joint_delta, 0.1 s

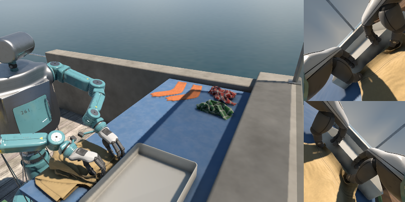R joints 96 29 -103 84 29 -43 76, 698 -110 66, 33 7 -94, 92 20 34, 31, tips 15 24 124, 21 70 126, 4 70 125. L joints 85 13 -86 73 22 -56 72, 701 13 65, 34 -5 -94, -93 13 -34, 31, tips 15 -24 124, 21 -70 125, 4 -70 125. Torso joints 228. Base. Camera 1242 -589 752, -44 78 -46, 88 48 -3

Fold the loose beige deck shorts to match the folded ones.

R470506520506413498546500t500500500i500500500m500500500 L484505499510430511541501t500500500i500500500m500500500 B500500500
